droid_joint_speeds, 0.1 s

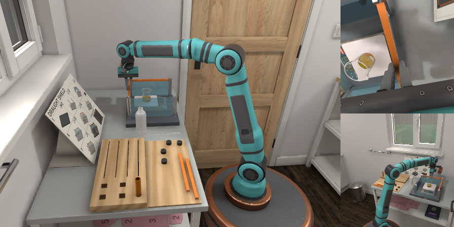R joints 5 15 83 0 82 60, 806 -62 944, 0 0 -100, 90 43 0, 11. Base. Camera 154 1159 1572, 27 -82 -50, -95 -33 2

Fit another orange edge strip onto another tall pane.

[0.00, 0.00, 0.00, 0.00, 0.00, 0.00, 1.00, 0.000, 0.000, 0.00]
